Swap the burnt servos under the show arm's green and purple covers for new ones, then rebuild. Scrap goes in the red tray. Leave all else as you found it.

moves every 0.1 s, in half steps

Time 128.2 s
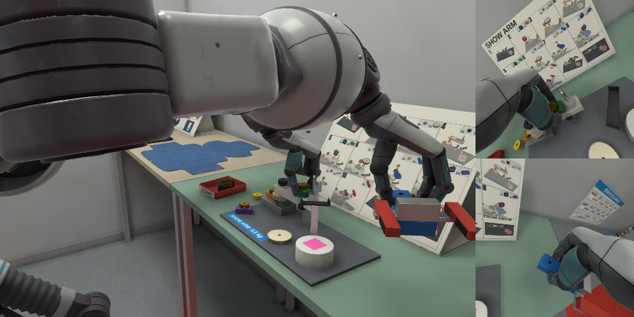C517 R572566402501600500599499484029t521533653i529583654m506583654e473505316 L541592482503600501415503448010t522463653i523421654m509444579e468496563

Lt502480494i504520494
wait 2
L500512500t501490497i501510497
L500506500t499500500i499500500
L500504500t500501500i499500500
Li500499500
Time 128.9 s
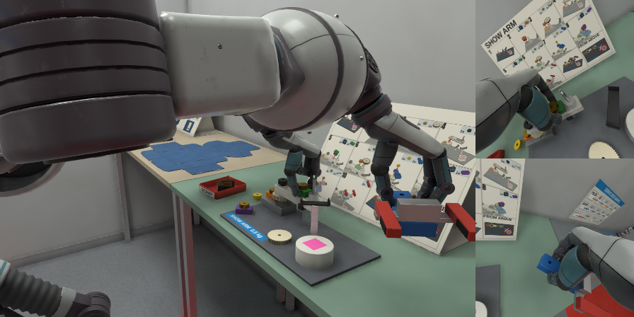C517 R573566402500600500599500484029t521533653i529583654m506583654e473505316 L541592482502600501415502448013t521465653i523420655m509444579e468496563

Lt500501500
Li500499500
L500496500t500505500i499495500m500500501e498488496
L500488500t500507500i499492500m500501506e497488498
L500474500t500505500i499494500m500502509e493482500
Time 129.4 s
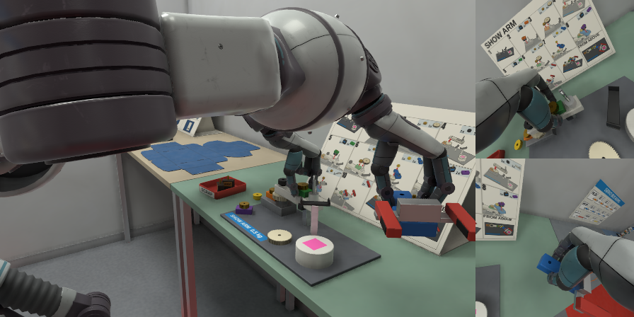C517 R573566402500600500599500484029t521533653i529583654m506583654e473505316 L541591482502600501415502448020t521470653i523414655m509445581e468494563

L497464501t500501500i500499500m500501509
L493452496498500499500t500503500i499498500m499500507
L482450487497500498500t500502501i500499500m499499505
L458460470493502496500t500505501i499495500e486474503
L436480452490502494500t500502500i500499500e491482504
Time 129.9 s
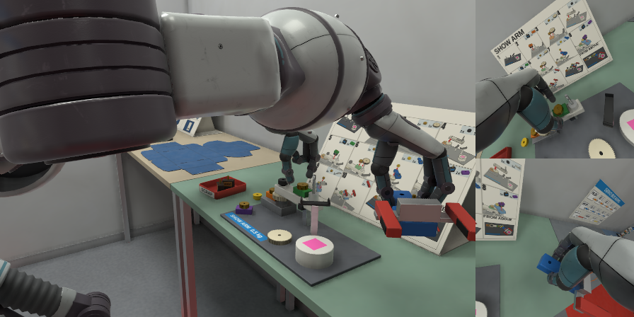C517 R573566402500600500599500484029t521533653i529583654m506583654e473505316 L537581479504600499415502448027t521474654i522409655m508446592e465489564

L426506445485502493500t500504500i499497500m500500501e500502500
L429532447485502493500t500501500i499500500e510520499
L440560456489502495500t500503500i499497500e520536494
L454578465490502496500t501500500i500499500e527550486
L470588477494500499500t501504500i500496500e528554489
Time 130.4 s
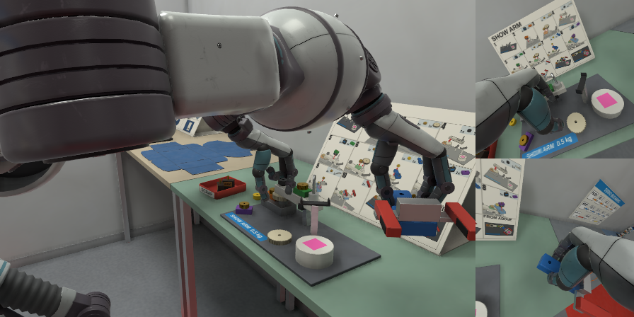C517 R573566402500600500599499484029t521533653i529583654m506583654e473505316 L522590466510599488414502449031t521478653i521406655m508446593e468494563

L482584487496500500500t500501500i500499500e524550487
L491566495t500504500i500497500
L496542500t500506500i500494500
L500518500t500508500i500492500
L500506500
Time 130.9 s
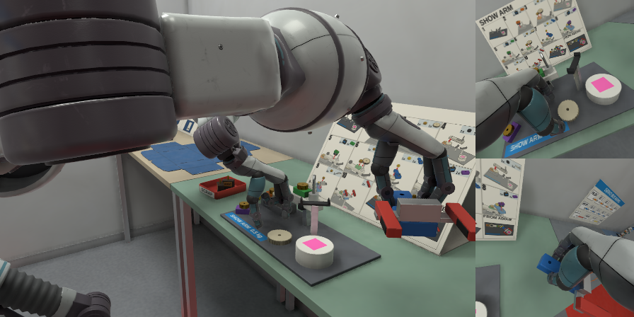C517 R573566402500600500599499484029t521533653i529583654m506583654e473505316 L519604464510599486414501449042t521485653i522399655m508446593e472503561

hold
hold
hold
L505504491
L510508483
L517522473e519514469
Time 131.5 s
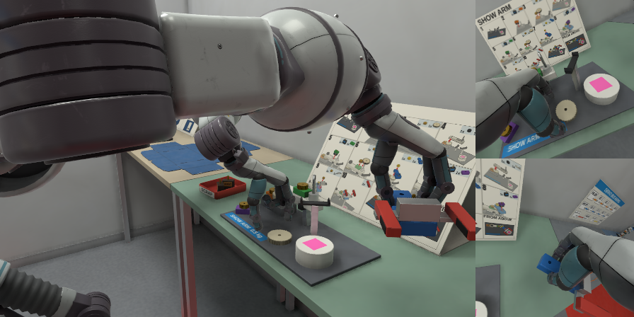C517 R573566402500600499599499484029t521533653i529583654m506583654e473505316 L520605463510599486414501449046t521487653i522397655m508446593e473505559

L520534470499500497500t500496500i500501500e522520464
L514538478t500493500i500504500
L505528491
L500516500t500496500i500504500
Lt500497500i500505500
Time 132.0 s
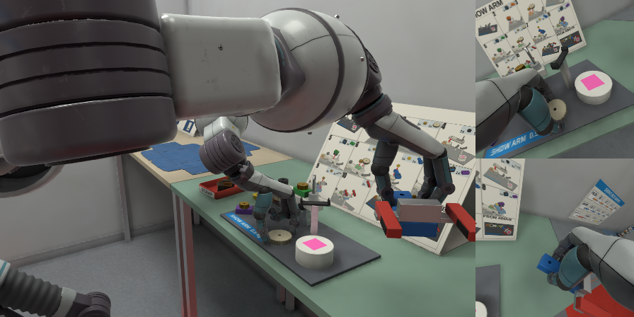C517 R573566402500600500599499484029t521533653i529583654m506583654e473505316 L523612458510598486414502449038t521482653i522401655m508446593e477509554

Lt500497500i500505500
Lt499496500i500505500
Lt500501500i500500499
Lt500497499i500504499m500500499
Lt501492499i501508499m500500496
